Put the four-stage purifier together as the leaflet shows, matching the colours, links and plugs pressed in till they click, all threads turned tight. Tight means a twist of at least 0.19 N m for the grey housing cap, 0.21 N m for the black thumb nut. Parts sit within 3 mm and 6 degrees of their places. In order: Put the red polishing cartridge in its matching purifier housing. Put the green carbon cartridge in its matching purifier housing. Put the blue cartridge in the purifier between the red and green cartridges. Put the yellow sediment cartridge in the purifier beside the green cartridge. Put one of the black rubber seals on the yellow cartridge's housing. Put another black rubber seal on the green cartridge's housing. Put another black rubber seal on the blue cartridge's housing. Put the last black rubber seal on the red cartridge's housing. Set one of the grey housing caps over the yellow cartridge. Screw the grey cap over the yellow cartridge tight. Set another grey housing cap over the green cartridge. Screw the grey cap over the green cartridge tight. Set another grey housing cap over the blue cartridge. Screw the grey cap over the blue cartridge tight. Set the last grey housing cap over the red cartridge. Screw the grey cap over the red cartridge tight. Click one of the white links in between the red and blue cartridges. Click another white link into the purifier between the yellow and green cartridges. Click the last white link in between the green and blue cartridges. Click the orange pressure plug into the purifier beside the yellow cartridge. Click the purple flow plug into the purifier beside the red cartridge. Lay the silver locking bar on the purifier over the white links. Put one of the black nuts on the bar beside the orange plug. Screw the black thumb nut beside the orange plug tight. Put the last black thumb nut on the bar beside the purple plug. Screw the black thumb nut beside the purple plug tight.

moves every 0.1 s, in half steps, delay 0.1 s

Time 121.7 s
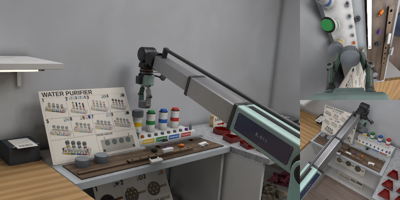C510 R501577664500600499561500421054e515527647

R536520603502450501500
R525514572502466501500
R514508539502480501500
hold
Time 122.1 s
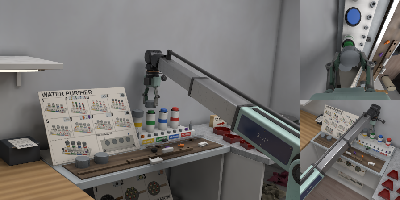C510 R507580680499600500580500440054e519529660

hold
hold
R500500500
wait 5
R500514500
R500528500
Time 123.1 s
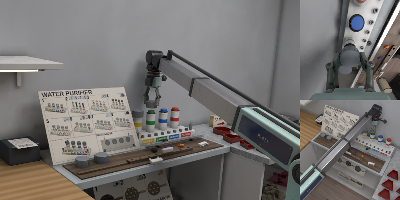C510 R508580682500600500582500442054e520529660

R500538500
R497536501
R499528502
R499520502
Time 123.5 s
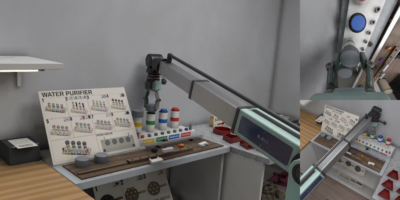C510 R507586682500600500582500442054e520535660

R500516500
R500512500
hold
hold
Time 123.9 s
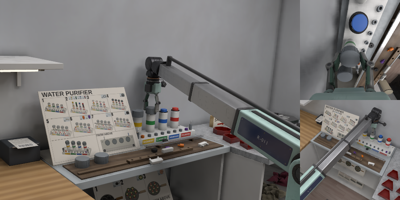C510 R507589682500600500582500442054e519537661

hold
R500502500501548498500
R500502500500596500500
R500502500500634500500
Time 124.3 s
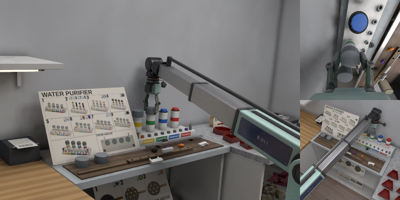C510 R507589682500600500574500433054e519537660

R500502500500646500500
R500502500500648500500
R500502500500650500500
R500502500500650500500
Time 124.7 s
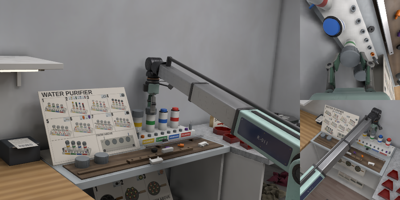C510 R507589682500600500501500400054e519537660

R500502500500650500500
R500502500500650500500
R500502500500650500500
R500502500500650500500
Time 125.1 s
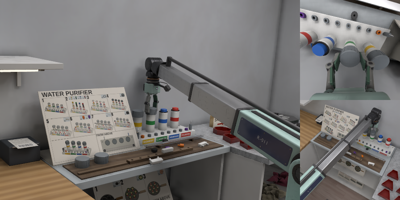C510 R507589682500600500425500434054e519537660

R500502500500650500500
R500502500500650500500
R500502500500650500500
R500502500500650500500
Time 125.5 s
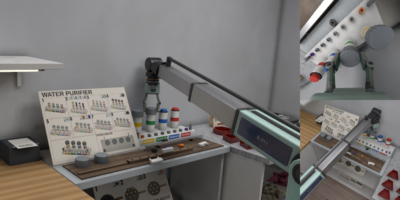C510 R507589682500600500400500503054e519537660

R500502500500644500500
R500502500500604500500
R500502500500558500510
hold
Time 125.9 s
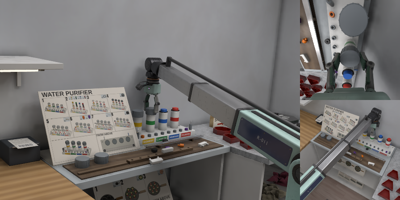C510 R508589682500600500435500576054e519537661

R500502500500500500500
R500498500500454500500
R500496500500406500500
R500496500500370500500
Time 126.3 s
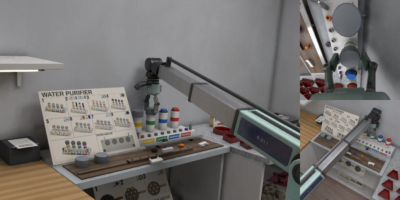C510 R508589682500600500430500571064e519537660

R500498500500354500500
R500500500500350500500
R500500500500350500500
R500500500500350500500
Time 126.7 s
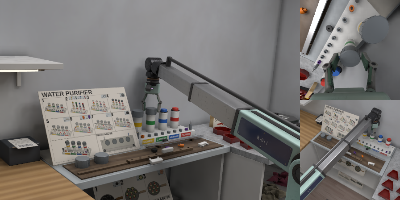C510 R508589682500600500400500497064e519537660

R500500500500350500500
R500500500500350500500
R500500500500352500500
R500500500500352500500
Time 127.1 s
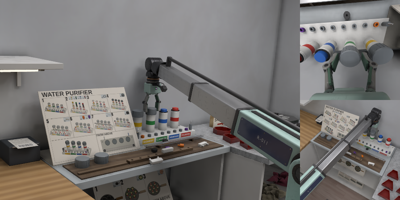C510 R508589682500600500437500422064e519537660

R500500500500350500500
R500500500500350500500
R500500500500350500500
R500500500500350500500
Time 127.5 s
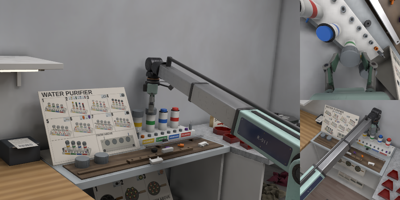C510 R508589682500600500517500401064e520537660

R500500500500358500500
R500500500500398500500
R500500500500444500500
hold
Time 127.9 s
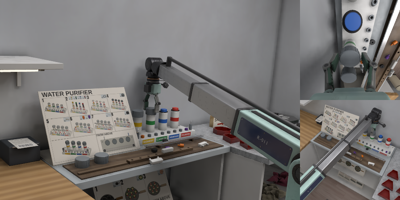C510 R508589682500600500578500438064e520537661

hold
hold
hold
R500500500500500500460
R500500500500506500460
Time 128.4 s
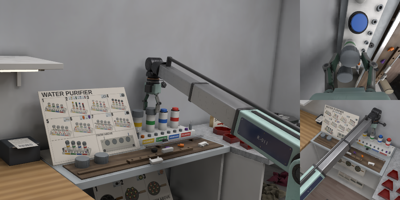C510 R508589682500600500581500441064e520537661

R500500500500546500460
R500500500501592498460
R500500500501628498490
R500500500500644500490
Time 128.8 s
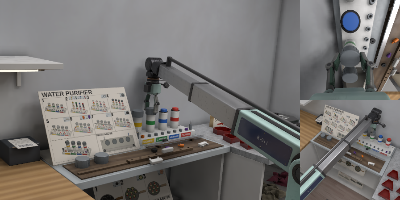C510 R508589682500600500552500414055e519537660

R500500500500648500490
R500500500500650500500
R500500500500650500500
R500500500500650500500
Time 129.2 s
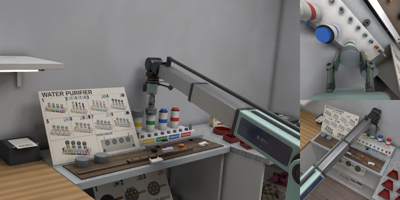C510 R508589682500600500470500405055e519537660

R500500500500650500500
R500500500500650500500
R500500500500650500500
R500500500500650500500
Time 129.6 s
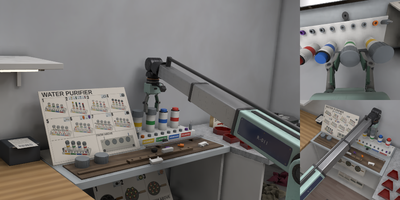C510 R508589682500600500408500461055e519537660

R500500500500650500500
R500500500500652500500
R500500500500652500500
R500500500500642500500
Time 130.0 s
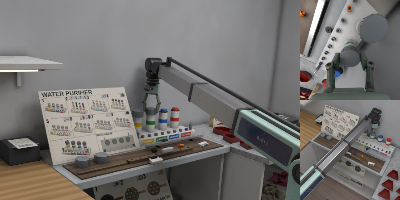C510 R507589682500600500410500544055e519537661

R500500500500602500500
R500500500500558500510
R500500500500524500509
R500500500500500500500
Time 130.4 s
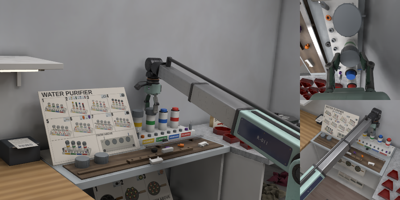C510 R507589682500600500439500579065e519537661

R500500500500454500500
R500500500500404500500
R500500500500368500500
R500500500500354500500
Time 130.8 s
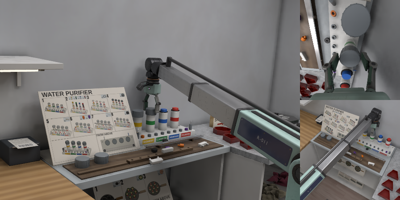C510 R507589682500600500412500548064e519537661

R500500500500352500500
R500500500500352500500
R500500500500350500500
R500500500500350500500
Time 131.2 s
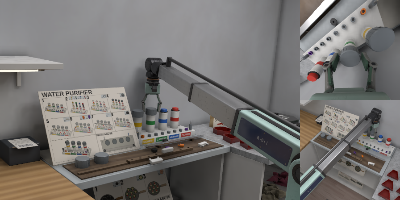C510 R508589682500600500406500466064e519537661

R500500500500350500500
R500500500500350500500
R500500500500350500500
R500500500500350500500
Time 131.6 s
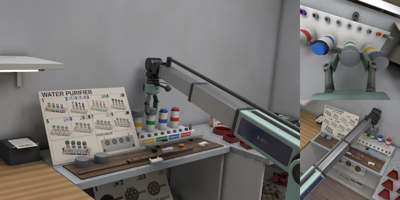C510 R508589682500600500465500406064e519537661

R500500500500352500500
R500500500500352500500
R500500500500350500500
R500500500500358500500
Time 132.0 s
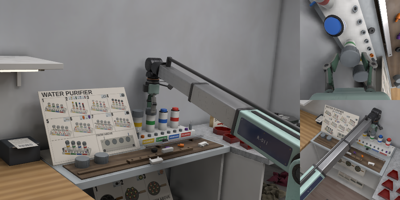C510 R508589682500600500547500412064e519537661

R500500500500398500500
R500500500500444500500
hold
hold
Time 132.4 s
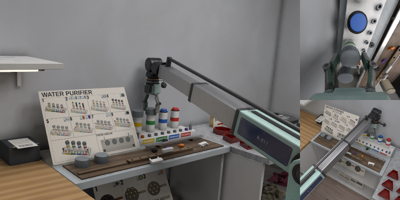C510 R508589682500600500581500441064e519537661

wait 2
R500500500500500500460
R500500500500506500460
R500500500500546500460
R500500500500592500500
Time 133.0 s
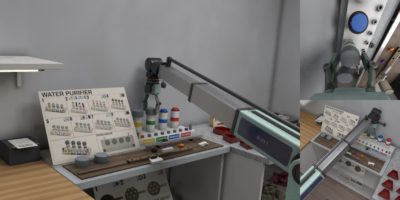C510 R508589682500600500580500440058e519537661

R500500500500628500490
R500502500500644500490
R500502500500648500490
R500502500500650500500
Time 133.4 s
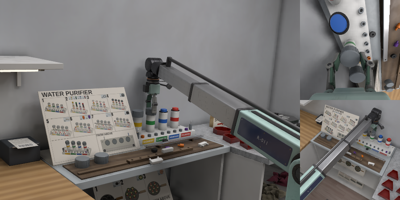C510 R508589682500600500522500403054e519537661

R500502500500650500500
R500502500500650500500
R500502500500650500500
R500502500500650500500
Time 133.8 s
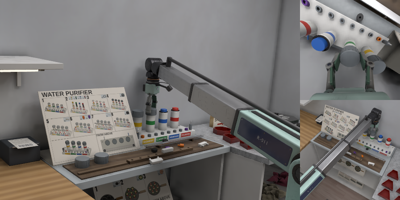C510 R508589682500600500441500419054e519537661

R500502500500650500500
R500502500500650500500
R500502500500650500500
R500502500500650500500
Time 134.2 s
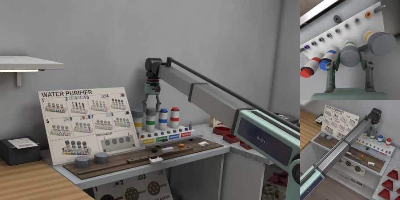C510 R507589682500600500400500492054e519537660

R500502500500650500500
R500502500500644500500
R500500500500604500500
R500500500500558500510
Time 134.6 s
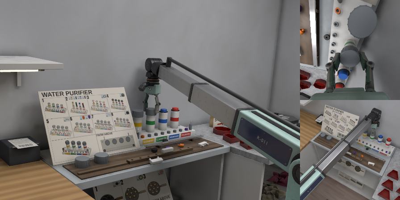C510 R507590682500600500427500568054e519538660

hold
R500500500500500500500
R500500500500454500500
R499500502500406500500
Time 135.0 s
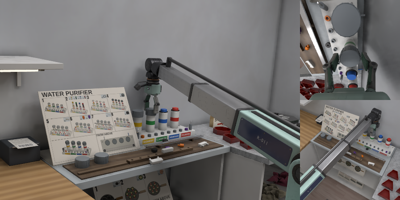C510 R508590682500600500438500578064e519538660

R500500500500370500500
R500500500500354500500
R500500500500350500500
R500500500500350500500
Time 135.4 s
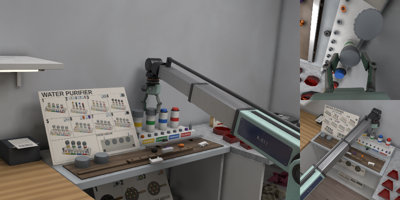C510 R507590682500600500402500519064e519538660

R500500500500350500500
R500500500500350500500
R500500500500350500500
R500500500500352500500
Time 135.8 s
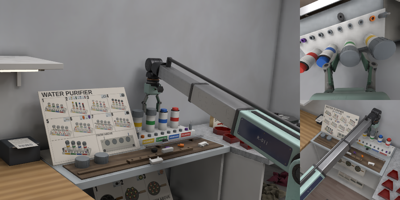C510 R507590682500600500422500438064e520538661

R500500500500352500500
R500500500500350500500
R500500500500350500500
R500500500500350500500
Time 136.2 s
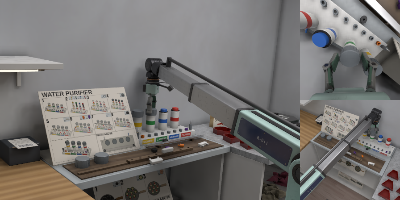C510 R507590682500600500496500400064e519538661

R500500500500350500500
R500500500500358500500
R500500500500398500500
R500500500500444500500
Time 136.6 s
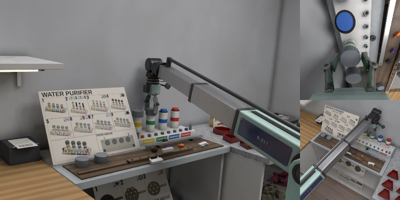C510 R508590682500600499571500430064e519538661

hold
hold
hold
hold
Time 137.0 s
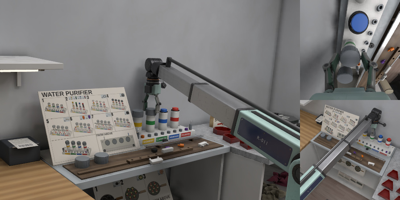C510 R508590682500600499581500442064e519538661

R500500500502500501460
R500500500502506501460
R500500500500542500460
R500500500500584500460
R500500500500616500490
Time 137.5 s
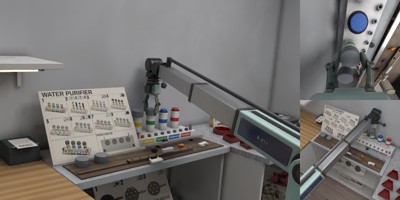C510 R508590682500600500574500433055e520538660

R500500500500630500490
R500502500500634500490
R500502500500636500500
R500502500500636500500
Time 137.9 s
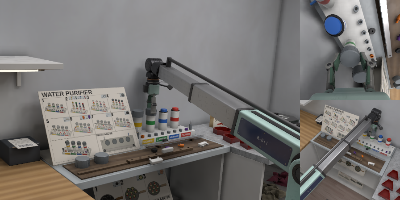C510 R508590682500600500510500401055e519538660

R500502500500636500500
R500502500500636500500
R500502500500636500500
R500502500500636500500
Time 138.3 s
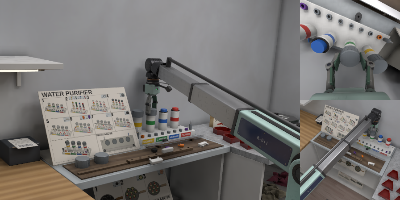C510 R508590682500600500437500422055e519538660

R500502500500636500500
R500502500500636500500
R500500500500628500500
R500500500500592500500
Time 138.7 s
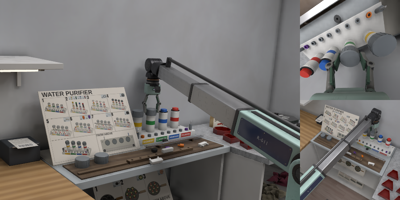C510 R507590682500600500401500488055e519538660

R500500500500550500500
R500500500500520500500
hold
hold
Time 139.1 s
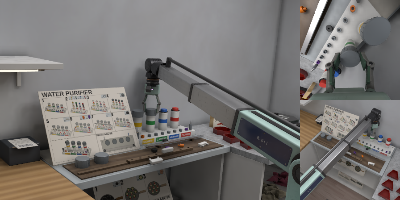C510 R507590682500600500401500517055e519538660

hold
R499500502500466500500
R499500502500428500500
R499500502500394500500
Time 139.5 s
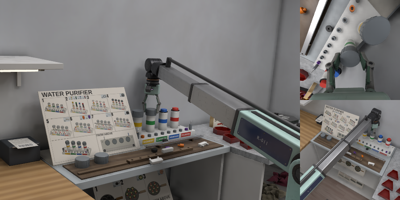C510 R507590682500600500401500510055e519538660

R499500502500384500500
R499500502500380500500
R499500502500380500500
R499500502500380500500
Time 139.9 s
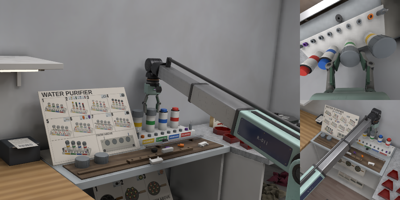C510 R508590682500600500414500448055e519538660

R499500502500380500500
R499500502500378500500
R497500501500380500500
R497500501500380500500
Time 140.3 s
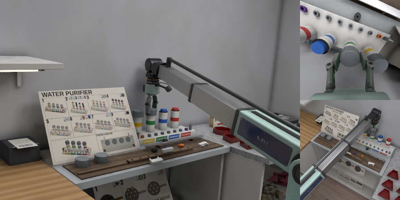C510 R508590682500600500466500406055e519538660

R497500501500380500500
R497500501500380500500
R497500501498380499500
R498500499498382499500
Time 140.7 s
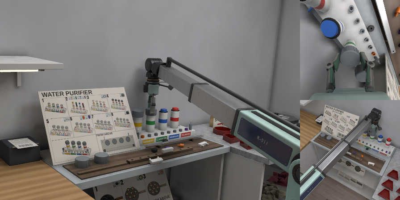C510 R508590682500600500533500406055e519538660

R498500499498388499500
R498500499498418499500
hold
hold
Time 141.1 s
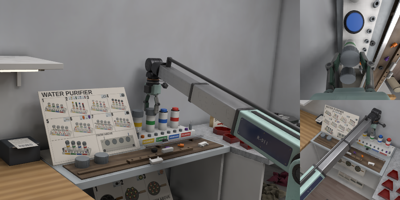C510 R508590682500600500579500439055e519538660

hold
hold
hold
R498500499498500499510
R498500499498500499509
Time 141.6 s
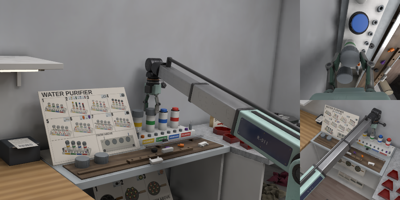C510 R508590682500600500582500442055e519538660

hold
hold
hold
hold
